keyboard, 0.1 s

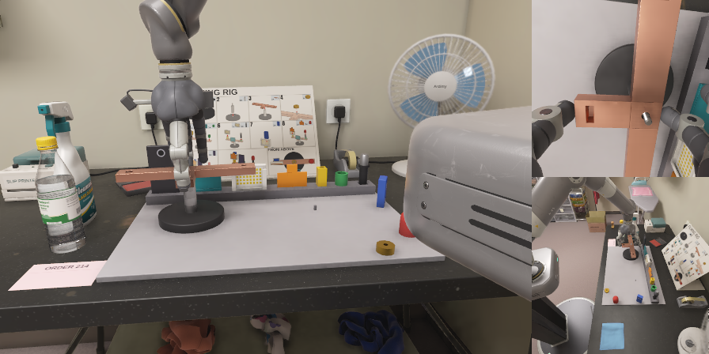R -165 196 684, 0 100 4, -13 -4 99, 93, tips 0 -61 176, 30 95 176, 0 55 178, -30 94 176. Camera 330, -1 30 95, 100 2 0

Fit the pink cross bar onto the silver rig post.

> d2 r12 s1 z2 thumb 0 -2 0 index 0 2 -1 middle 0 1 0 ring 0 2 -1
